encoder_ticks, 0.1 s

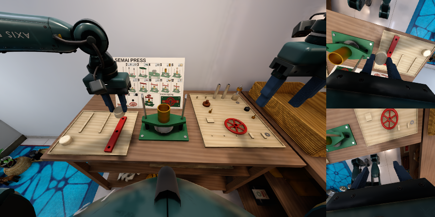R joints 133 64 -97 118 -58 109 58, 327 -271 304, 0 -1 -100, 0 -100 1, 70. L joints 129 43 -114 115 -63 83 66, 390 166 215, 1 0 -100, -3 100 0, 34. Torso joints 291. Base. Head 2 42. Camera 113 2 466, 74 2 -67, 3 -100 0
3556,2779,946,3394,1384,3287,2710,70,3520,2532,747,3351,1329,2989,2799,34,291,0,0,2048,2066,2525

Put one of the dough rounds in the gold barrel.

3555,2779,946,3393,1383,3286,2710,70,3513,2428,792,3319,1372,2977,2868,33,291,0,0,2048,2066,2526
